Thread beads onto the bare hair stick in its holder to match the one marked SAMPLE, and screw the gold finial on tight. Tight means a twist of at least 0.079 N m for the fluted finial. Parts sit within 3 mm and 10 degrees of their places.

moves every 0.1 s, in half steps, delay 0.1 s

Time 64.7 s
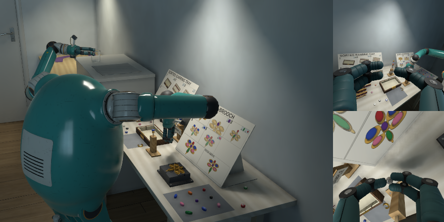C520 R506691675510597524471525408005t500488629i512512630m488508630e543622599 L402605759599508485486489402021t500520629i512482630m488482630e333647710

R483404500507500498500
R474406501489500507500
R462416505477500511500i500498499
R449428507470500512500
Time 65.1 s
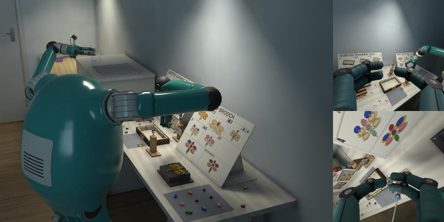C520 R503673675510596528471529409005t500488629i512512630m488508630e543614600 L402605759599508485486489402021t500520629i512482630m488482630e333647710

R438446507468500512500
R434464506471498511500
R443482505478500507500
R456494503488500504500
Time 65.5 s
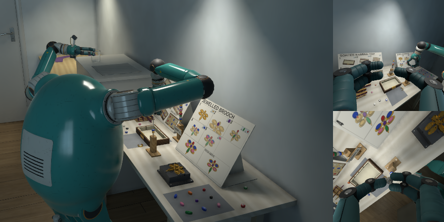C520 R489660676501600504471504405005t500488629i512511630m488508630e534607617 L402605759599508485486489402021t500520629i512482630m488482630e333647710

R476500502496500501500
R491500501498500499500
R500500500
hold
